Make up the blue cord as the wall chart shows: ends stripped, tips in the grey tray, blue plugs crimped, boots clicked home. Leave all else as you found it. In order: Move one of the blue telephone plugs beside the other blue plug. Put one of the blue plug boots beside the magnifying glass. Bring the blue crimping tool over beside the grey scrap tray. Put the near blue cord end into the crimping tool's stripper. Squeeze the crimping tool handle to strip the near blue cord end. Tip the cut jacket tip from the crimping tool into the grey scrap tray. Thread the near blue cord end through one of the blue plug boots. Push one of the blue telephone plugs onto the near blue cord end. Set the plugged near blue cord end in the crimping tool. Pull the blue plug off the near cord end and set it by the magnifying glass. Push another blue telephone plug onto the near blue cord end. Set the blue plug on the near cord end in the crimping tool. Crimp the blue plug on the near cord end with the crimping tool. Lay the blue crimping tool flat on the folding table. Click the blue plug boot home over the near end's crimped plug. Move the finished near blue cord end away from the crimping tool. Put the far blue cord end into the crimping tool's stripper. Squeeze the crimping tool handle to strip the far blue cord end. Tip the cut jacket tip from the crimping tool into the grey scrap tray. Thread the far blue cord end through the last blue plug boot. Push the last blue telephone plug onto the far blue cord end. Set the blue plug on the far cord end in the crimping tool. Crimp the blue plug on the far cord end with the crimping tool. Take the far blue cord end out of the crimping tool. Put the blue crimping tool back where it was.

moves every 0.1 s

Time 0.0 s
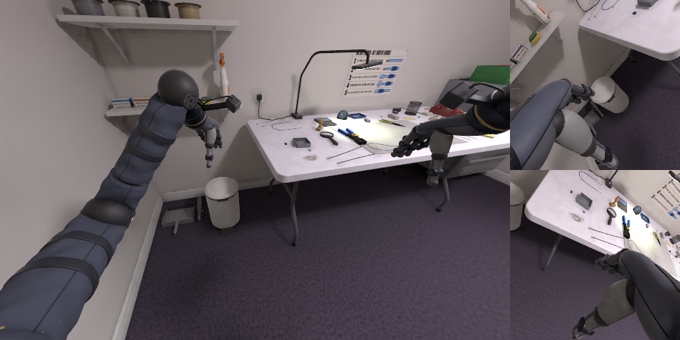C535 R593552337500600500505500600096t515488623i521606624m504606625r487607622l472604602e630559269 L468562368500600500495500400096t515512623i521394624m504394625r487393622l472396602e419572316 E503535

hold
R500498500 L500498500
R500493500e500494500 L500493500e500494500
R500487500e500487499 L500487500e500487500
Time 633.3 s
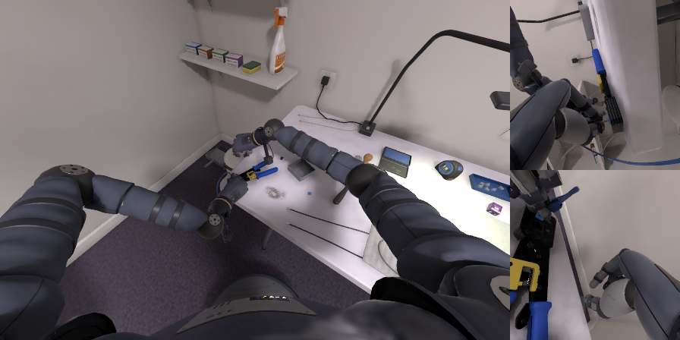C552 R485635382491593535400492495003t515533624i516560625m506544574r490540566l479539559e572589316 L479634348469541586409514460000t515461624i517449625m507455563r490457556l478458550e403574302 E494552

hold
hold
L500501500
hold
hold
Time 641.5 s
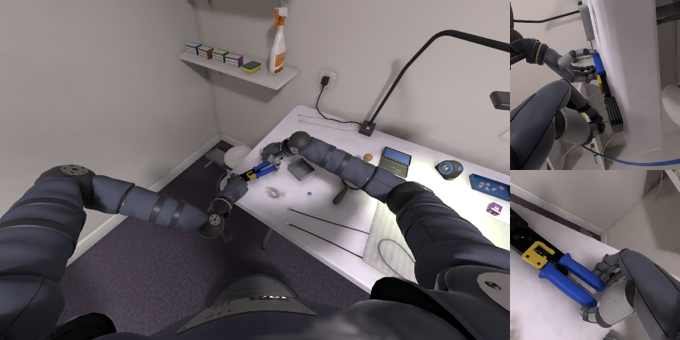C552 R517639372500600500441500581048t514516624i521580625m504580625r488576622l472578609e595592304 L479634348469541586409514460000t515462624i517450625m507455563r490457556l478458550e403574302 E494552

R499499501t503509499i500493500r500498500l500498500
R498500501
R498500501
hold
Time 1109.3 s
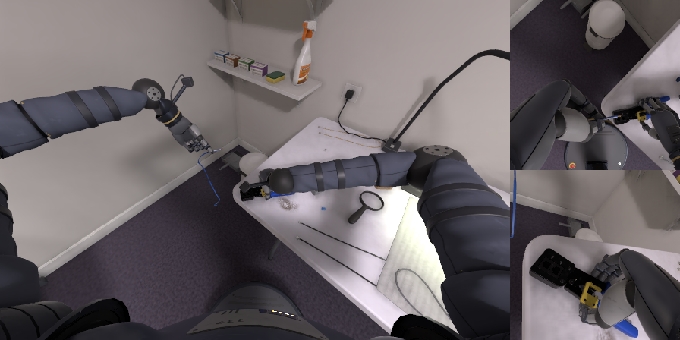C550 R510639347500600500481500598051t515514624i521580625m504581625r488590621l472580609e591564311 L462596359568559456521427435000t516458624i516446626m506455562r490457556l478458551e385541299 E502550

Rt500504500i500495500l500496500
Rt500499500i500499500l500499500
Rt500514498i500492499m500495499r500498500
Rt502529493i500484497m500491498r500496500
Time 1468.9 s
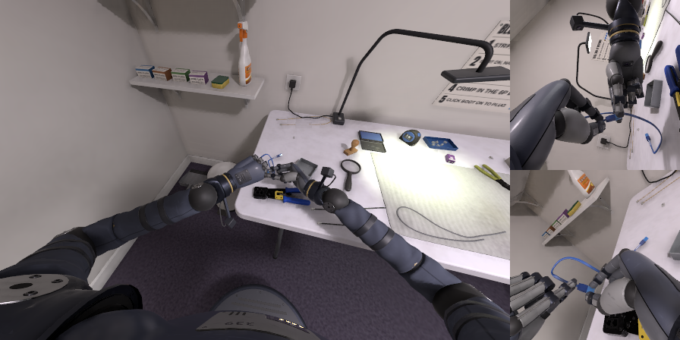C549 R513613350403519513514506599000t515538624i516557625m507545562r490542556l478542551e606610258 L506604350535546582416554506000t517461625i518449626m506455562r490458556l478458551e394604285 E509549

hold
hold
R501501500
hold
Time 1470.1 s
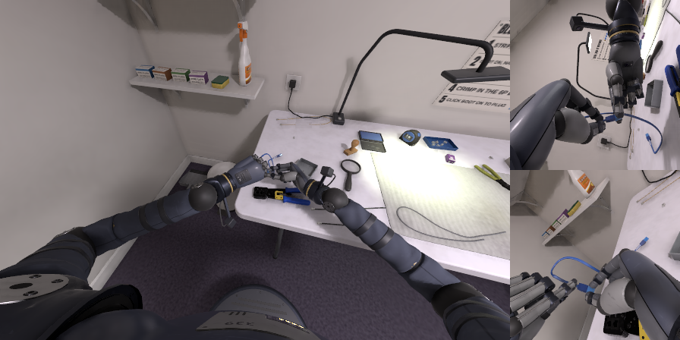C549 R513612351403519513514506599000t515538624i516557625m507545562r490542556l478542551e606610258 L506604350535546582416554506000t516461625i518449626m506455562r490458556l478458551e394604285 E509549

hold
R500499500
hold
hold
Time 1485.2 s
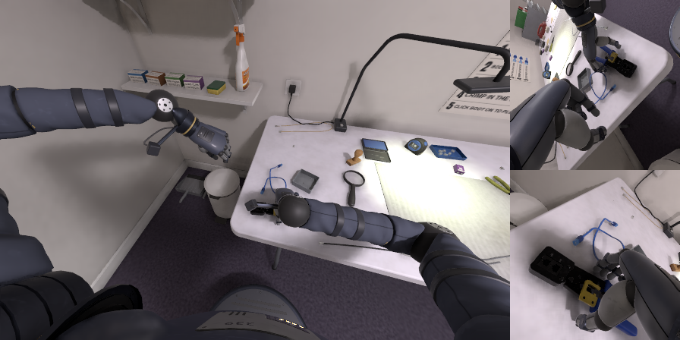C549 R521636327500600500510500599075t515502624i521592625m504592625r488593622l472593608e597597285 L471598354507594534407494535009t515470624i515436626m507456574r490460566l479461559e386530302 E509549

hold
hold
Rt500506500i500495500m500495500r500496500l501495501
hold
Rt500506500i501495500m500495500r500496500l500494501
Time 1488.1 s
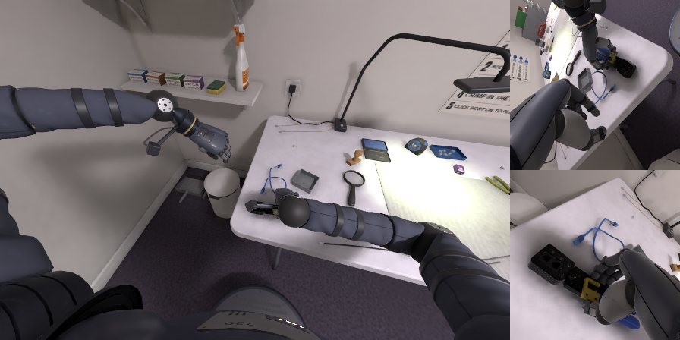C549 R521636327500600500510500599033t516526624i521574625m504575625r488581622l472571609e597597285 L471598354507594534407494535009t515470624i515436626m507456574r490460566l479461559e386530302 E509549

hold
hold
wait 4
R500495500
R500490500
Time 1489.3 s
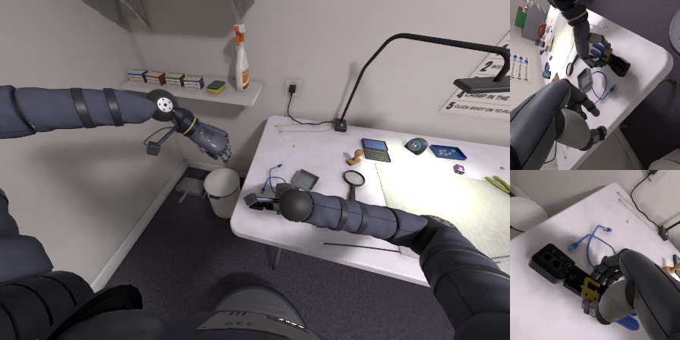C549 R521628327500600500511500599033t516525624i521574625m504574625r488580622l472571609e597593288 L471598354507594534407494535009t515470624i515436626m507456574r490460566l479461559e386530302 E509549

R507476500500498500500
R514481501500496500500
R524488503500492500500
R534494504500489500500t501533486r500496499
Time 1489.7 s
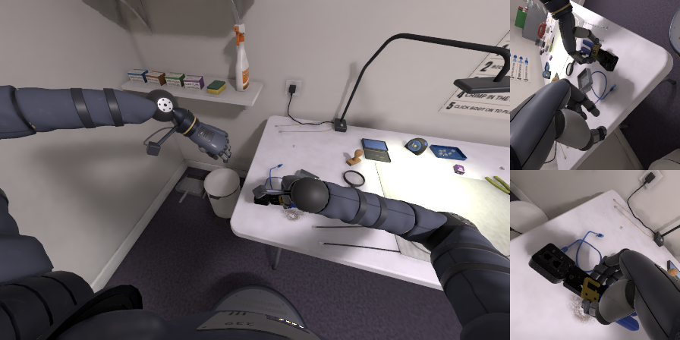C549 R527620328500600500504500600033t517525624i521574625m504574625r488580622l472571609e604589287 L471598354507594534407494535009t515470624i515436626m507456574r490460566l479461559e386530302 E509549

R543497505500486500500
R549497505500484500500e550474457
R552497506500483500500e546471453
R552497506500482500500e538471453
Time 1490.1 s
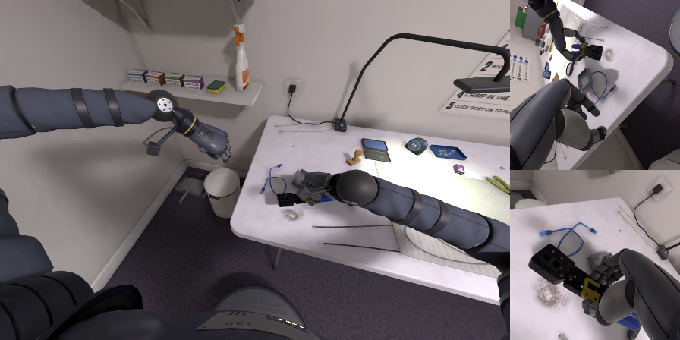C549 R547619330500600500481500598033t516525623i521574625m504574625r488580621l472571609e624579269 L471598354507594534407494535009t515470624i515436626m507456574r490460566l479461559e386530302 E509549

R552498506500482500500e531471455
R552498506500483500500
R553498506500483501500
R552499506500483501500
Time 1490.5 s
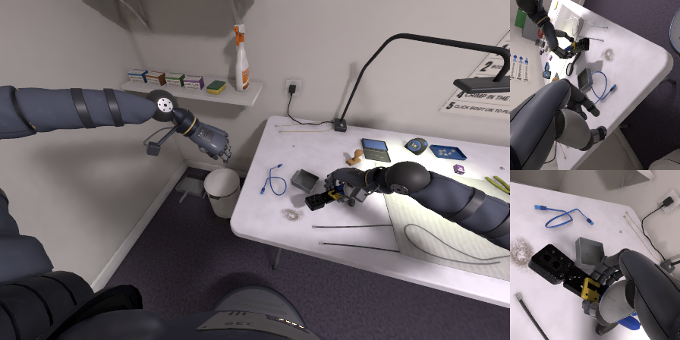C549 R570619333500600499455501589033t516525623i521574625m504574625r488580621l472571609e634567252 L471598354507594534407494535009t515470624i515436626m507456574r490460566l479461559e386531302 E509549

R552499507501483500500
R552500507501483500500
R552501506500483500500
R551502505500482500500
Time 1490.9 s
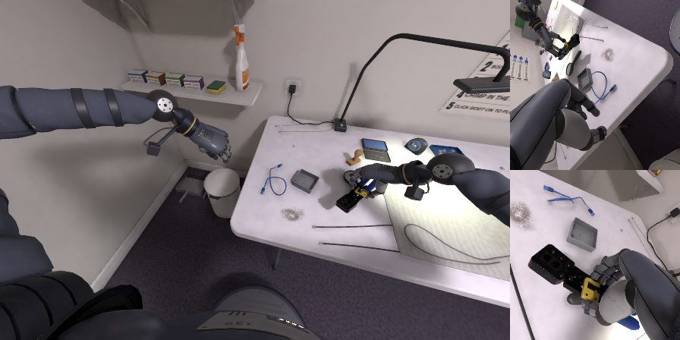C549 R593619336500600500434500576033t516525623i521574625m504574625r488580621l472571609e636564245 L471598354507594534407494535009t515470624i515436626m507456574r490460566l479461559e386530302 E509549

R551502506500482500500
R551502506500482499500
R551502506500482499500
R550502506500483499500
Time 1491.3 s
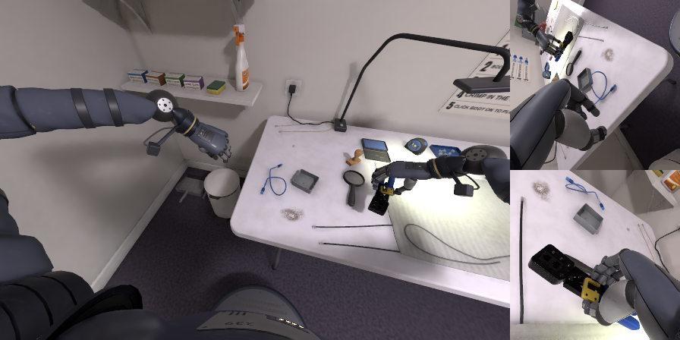C549 R615621339500600500417500555033t516525623i521574625m504574625r488580621l472571609e635566250 L471598354507594534407494535009t515470624i515436626m507456574r490460566l479461559e386530302 E509549

R544503506500485500500
R537504505500487500500e490501529
R527511503500490499500
R518516501500494499500
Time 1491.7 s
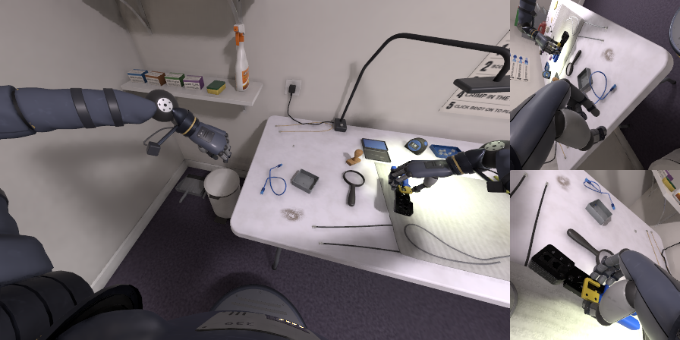C549 R632624341499600500408499538033t516525623i521574625m504574625r488580621l472571609e631568262 L471598354507594534407494535009t515470624i515436626m507456574r490460566l479461559e386530302 E509549

R508512500500497499500
R502503500
R500499500
hold
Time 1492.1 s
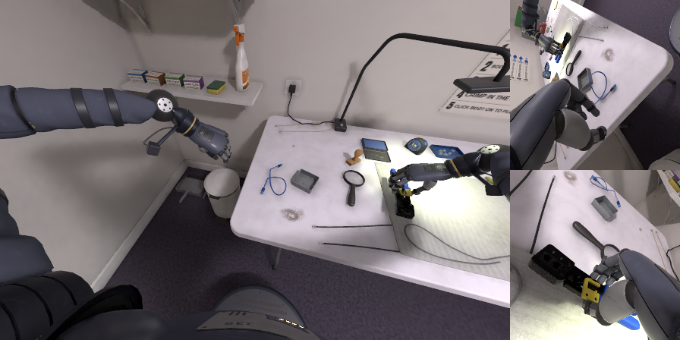C549 R634627341499600500407499536033t516525623i521574625m504574625r488580621l472571609e629569264 L471598354507594534407494535009t515470624i515436626m507456574r490460566l479461559e386530302 E509549

R500499500
R501505501
R502511501
R502513500
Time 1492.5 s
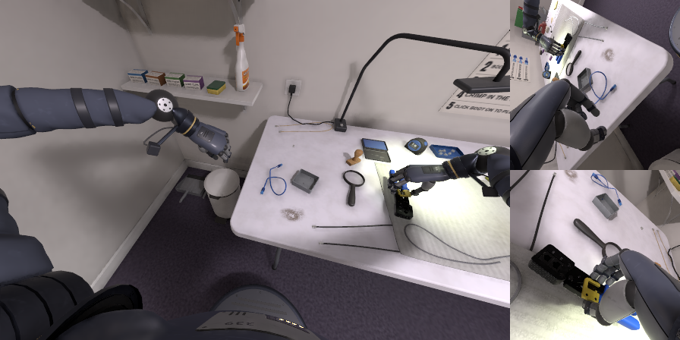C549 R635630341500600500407500536033t516525623i521574625m504574625r488580621l472571609e628570265 L471598354507594534407494535009t515470624i515436626m507456574r490460566l479461559e386530302 E509549

R501512500t502533488m500488496r501496500
R500510500
R499507500
R500504499
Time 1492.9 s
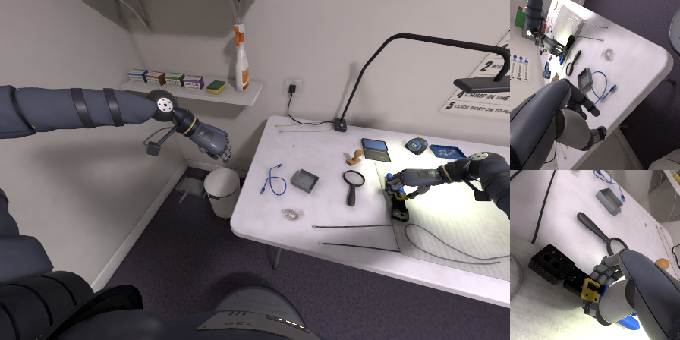C549 R635635341500600500407500536033t515525623i521573625m504574625r488579622l472571609e627573267 L471598354507594534407494535009t515470624i515436626m507456574r490460566l479461559e386530302 E509549

R500502499
hold
hold
hold
R500500500t501518495i499487497m500494498r500498500
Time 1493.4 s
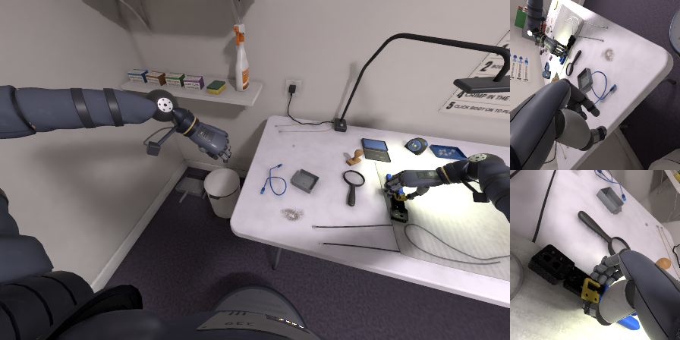C549 R635636341500600500407500536033t515525623i521573625m504574625r488579622l472571609e627573267 L471598354507594534407494535009t515470624i515436626m507456574r490460566l479461559e386530302 E509549

Rt500501500i500499500m500499500r500499500
Rt500499500i500501500m500501500r500502500l500502500
Rt500499500i500502500m500503500r500503500l500503500
Rt499501499i500503500m500503500r500504500l500505500
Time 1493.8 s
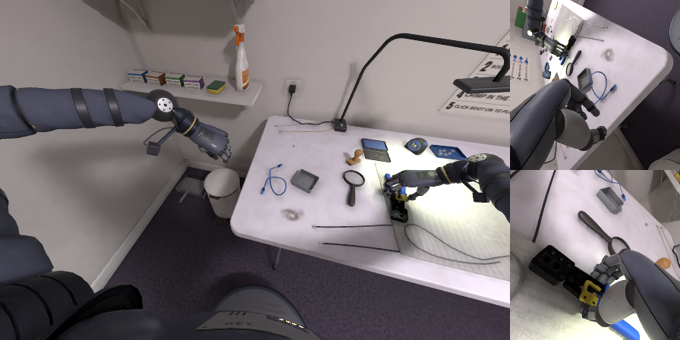C549 R635636341500600500407499536044t516518624i521577625m504578625r488583622l472573609e627573267 L471598354507594534407494535009t515470624i515436626m507456574r490460566l479461559e386530302 E509549

Rt499495500i500507500m500507500r500507500l501509500
Rt498485500i500516500m501516500r500515500l501515500
Rt499482500l500513499
Rt499489500i500506500m500505500r500505500l500507499
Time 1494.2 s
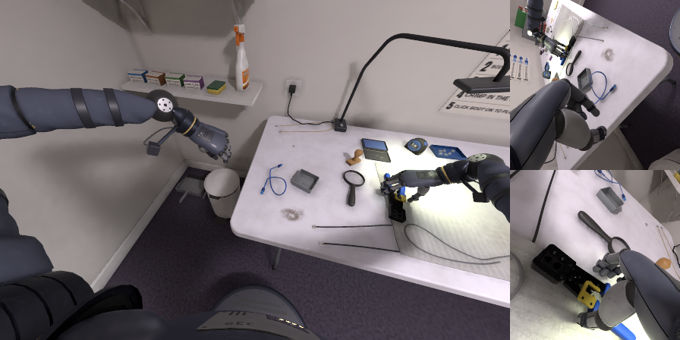C549 R635636341500600500407500536075t515502624i521592626m504593626r488597622l473589609e627573267 L471598354507594534407494535009t515470624i515436626m507456574r490460566l479461559e386530302 E509549

Rt500498500i500499500r499497500
Rt500502500r499494500
Rl500502500
hold
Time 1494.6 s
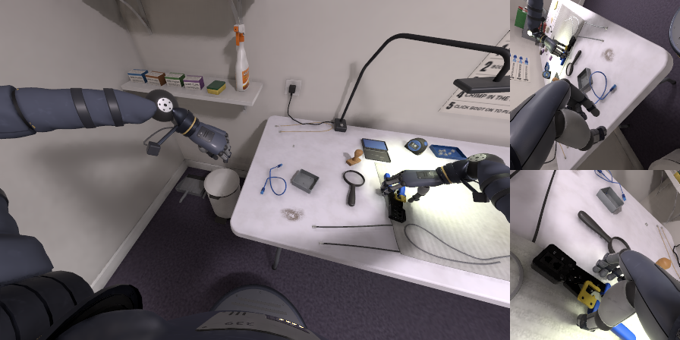C549 R635636341500600500407500536073t515503624i521591626m504591626r487592622l473592608e627573267 L471598354507594534407494535009t515470624i515436626m507456574r490460566l479461559e386530302 E509549

hold
R500494500
R500487500
R500478500
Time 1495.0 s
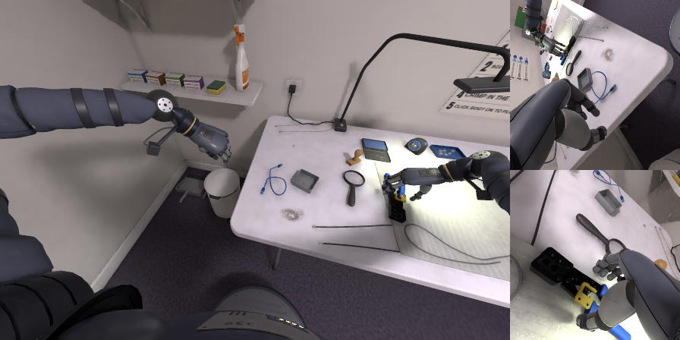C549 R635633341500600500407500536073t515503624i521591626m504591626r487592622l473590609e627572266 L471598354507594534407494535009t515470624i515436626m507456574r490460566l479461559e386530302 E509549

R499470499
R493463498500504501500
R486459496501508502500
R475461492501510503500e515484468
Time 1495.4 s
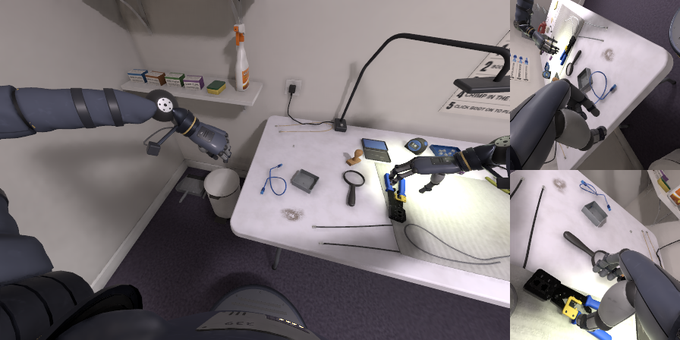C549 R631616340498600501410498543073t515503624i521591626m504591626r487592622l473590609e632567260 L471598354507594534407494535009t515470624i515436626m507456574r490460566l479461559e386530302 E509549

R466467489501510503500
R461474488501510503500
R458480488501510503500
R456483488501510504500
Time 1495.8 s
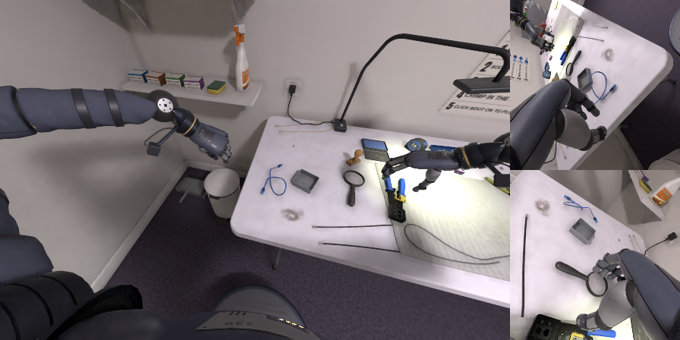C549 R613605335495600503418494556073t515503624i521591626m504591626r487592622l473590609e637562246 L471598354507594534407494535009t515470624i515436626m507456574r490460566l479461559e386531302 E509549

R455485487501510504500
R455487487501510503500
R454489487501510503500
R453491487502509504500
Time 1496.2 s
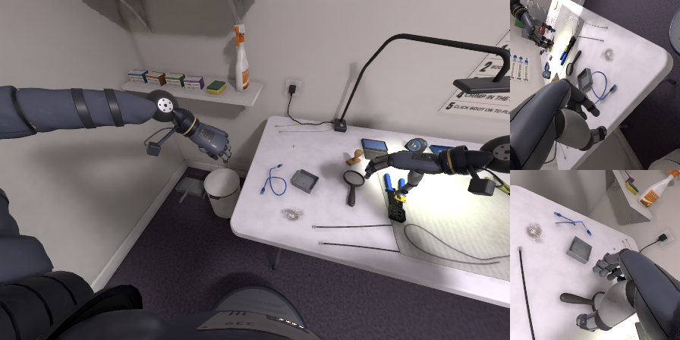C549 R593600330492599506427490568073t515503624i521591626m504591626r487592622l473590609e638558237 L471598354507594534407494535009t515470624i515436626m507456574r490460566l479461559e386531302 E509549

R457493487501509503500
R474495491500506502500
R491498497
hold
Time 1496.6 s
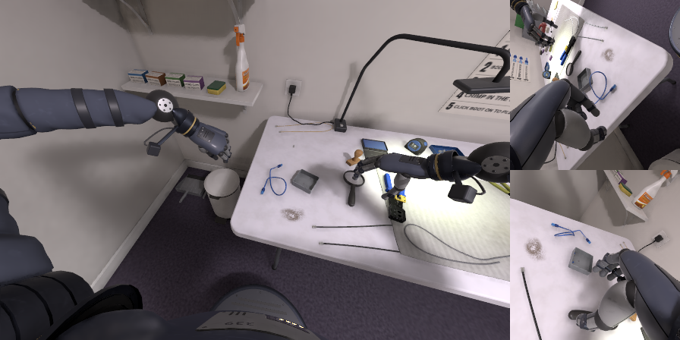C549 R584598327490599507433488573073t515503624i521591626m504591626r487592622l473590609e639557235 L471598354507594534407494535009t515470624i515436626m507456574r490460566l479461559e386531302 E509549

hold
hold
hold
Lt500508500i500493499
Lt500516500i500484499
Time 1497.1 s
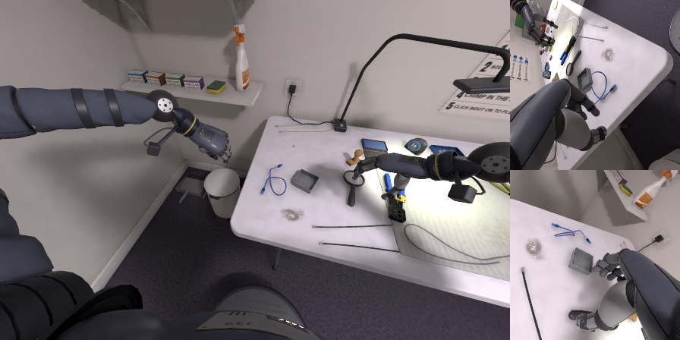C549 R584598327490599507432488573073t515503624i521591626m504591626r487592622l473590609e639557235 L471598354507594534407494535011t515472624i515435626m507456574r490460566l479461559e386531302 E509549

Lt500523500i499477500
Lt500525500i499475500
Lt500523500i500479500
Lt501519498i501483498
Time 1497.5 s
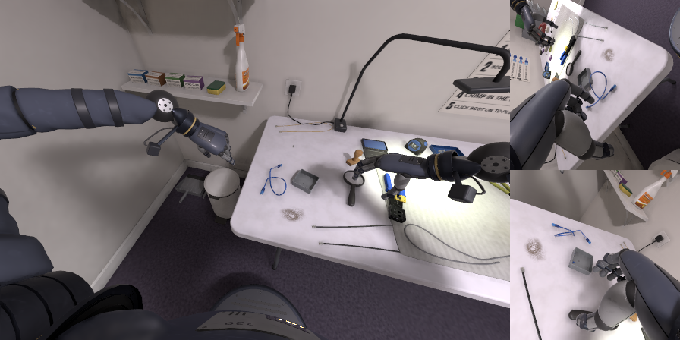C549 R584598327490599507432488573073t515503624i521591626m504591626r487592622l473590609e638557235 L471598354507594534407494535057t515502625i514404626m507456574r490460566l479461559e386531302 E509549

hold
Lt500505499
hold
hold
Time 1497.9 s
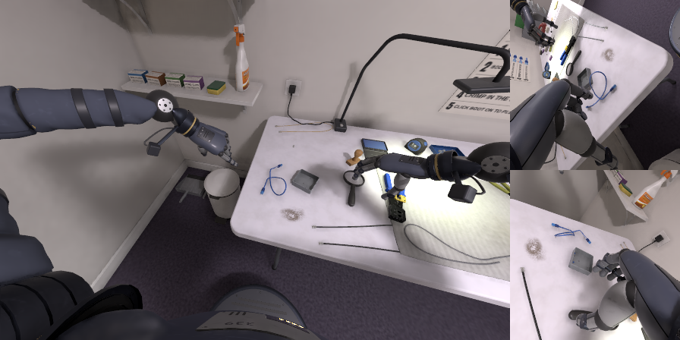C549 R584598327490599507432488573073t515503624i521591626m504591626r487592622l473590609e638557235 L471598354507594534407494535071t515513623i515397625m507456574r490460566l479461559e386531302 E509549

hold
hold
hold
hold
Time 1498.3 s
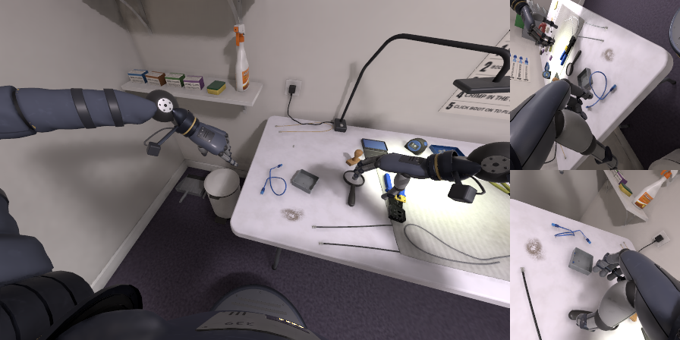C549 R584598327490599507432488573073t515503624i521591626m504591626r487592622l473590609e638557235 L471598354507594534407494535071t515513623i515397625m507456574r490460566l479461559e386531302 E509549

hold
hold
hold
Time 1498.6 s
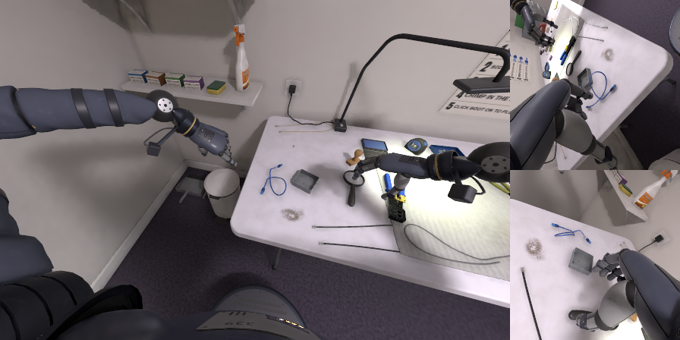C549 R584598327490599507432488573073t515503624i521591626m504591626r487592622l473590609e638557235 L471598354507594534407494535071t515512623i515397625m507456574r490460566l479461559e386531302 E509549

hold
hold
hold
hold
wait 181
done
